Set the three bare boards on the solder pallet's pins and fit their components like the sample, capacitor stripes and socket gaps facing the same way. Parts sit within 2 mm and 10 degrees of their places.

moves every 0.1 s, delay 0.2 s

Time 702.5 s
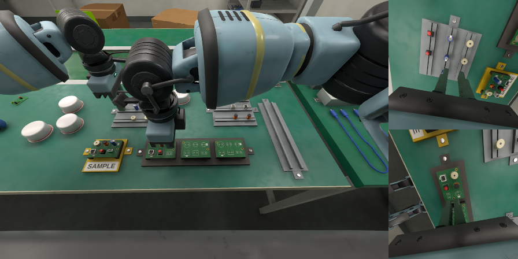C555 R483588298501600500499500600006e560525297 L440587338501600500502500400024e388541281 E500554

hold
R500501500
L500500500
hold
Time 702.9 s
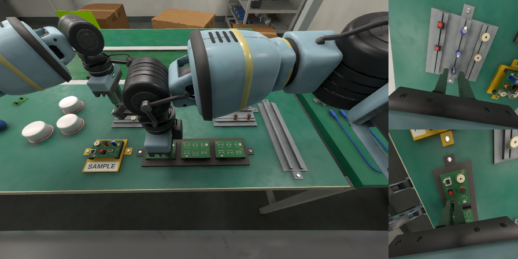C555 R483592297501600499500501600006e559527297 L437590342500600500502500400024e388542281 E500554

L500502500
R500501501 L500505500
R500502501 L500508500
R500503500 L500509500
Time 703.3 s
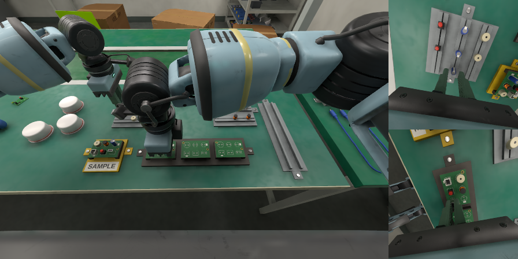C555 R483592297501600499500501600006e559527297 L437590342500600500502500400024e388542282 E500554

R500503500 L500508499
R500504500 L500506500
R500504500 L500504500
hold
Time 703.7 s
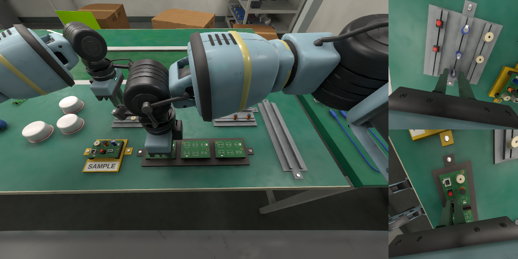C555 R483593297501600499500501600006e559528297 L437594342500600500502500400024e388544281 E500554

hold
hold
R500501500500500500510 L500500500500500500485
R500501500499500500505
hold
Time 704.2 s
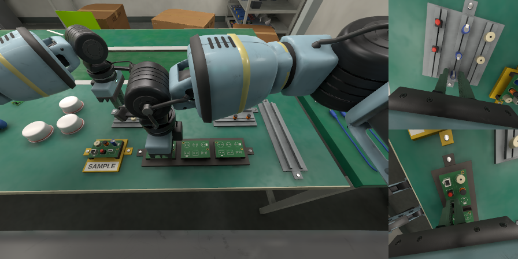C555 R483594297501600499500501600006e559528298 L437595342500600500502500400024e388544281 E500554

R500500500500500500500
R500494500 L500495500
R500483500 L500487500
R505481503 L505479497
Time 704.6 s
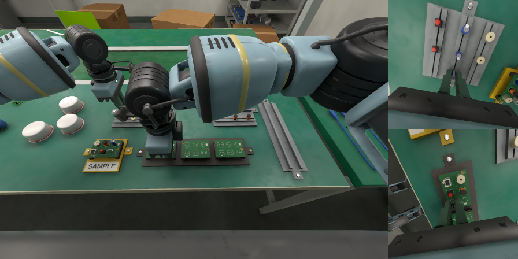C555 R483594297501600499499501600011e559528297 L437595342500600500502500400011e388544281 E500554

R514488509 L513475489
R523495515500500500512 L523479481
R530497519 L530488475
R534498522 L534495472e505496504
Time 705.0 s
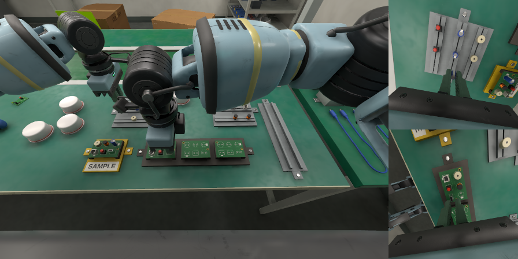C555 R487588299500600499500501600011e565525297 L441586339500600500502500400011e389540282 E500554

R535498523 L535498471
R534498522e531498495 L535499471
R534498522 L535500471
R534500522 L534500471
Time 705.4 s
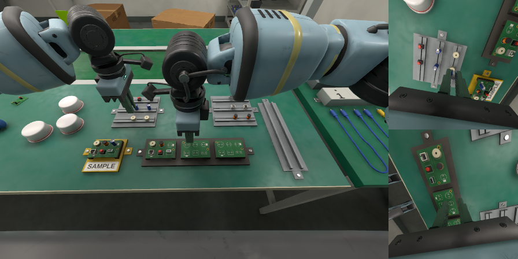C555 R501587309500600499499501600023e579525296 L455583327500600500502500400011e392539284 E500554

R535501523 L535501470499501500500
R535501523 L535503470
R534501522 L534505471
R534503522 L530507475
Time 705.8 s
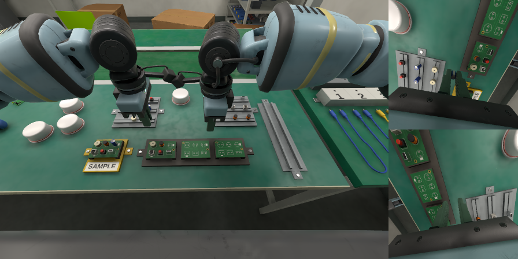C555 R514587317500600499499501600023e588526294 L468584316500600500502500400011e397540287 E500554

R534505523 L523507480e517501508
R531509520e517503493 L514509488
R524513515 L506511495
R514511510 L501510499
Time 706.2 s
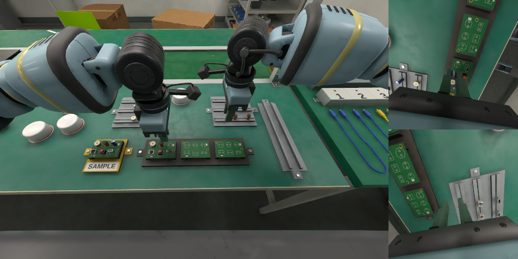C555 R531589328500600499499501600023e598528290 L482586304500600500502500400011e406541292 E500554

R506507505
hold
hold
hold
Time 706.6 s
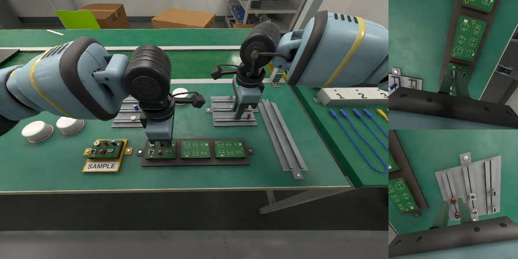C555 R537592331500600499499501600023e600530289 L483590303500600500501500400011e406543291 E500554

R499503499 L500503500
R499505499 L501505500
R500507500 L501505500
R500507500 L500504501
